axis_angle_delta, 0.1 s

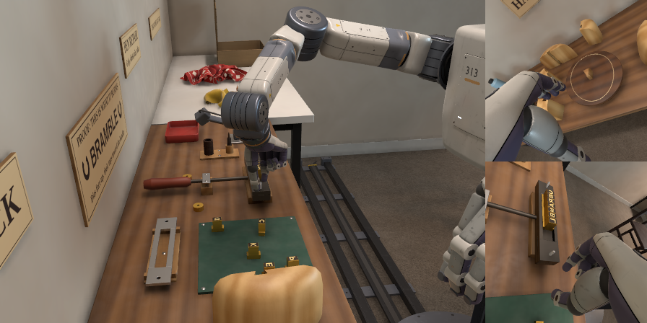R 548 -160 97, 0 0 -100, -65 -76 0, 18, tips 15 24 124, 15 70 125, 6 44 74, -10 40 66, -21 39 60. L 490 400 271, 0 0 -100, -100 0 0, 96, tips 15 12 123, 21 -106 124, 4 -106 125, -13 -107 122, -28 -104 102. Base. Camera 818 654 539, -25 -87 -42, -96 29 -3

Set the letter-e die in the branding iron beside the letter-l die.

right position: 1.0 3.8 0.1; rotation: 0.00 0.00 1.00 21.0; gripper: 1.8; thumb: 0.0 0.0 0.0; index: 0.0 -0.1 0.0; middle: 0.0 0.0 0.0; ring: 0.0 0.0 -0.1; little: 0.0 0.0 0.0
left position: 0.0 0.0 0.0; rotation: -0.79 -0.60 -0.09 0.1
base: 0.0 0.0 0.0
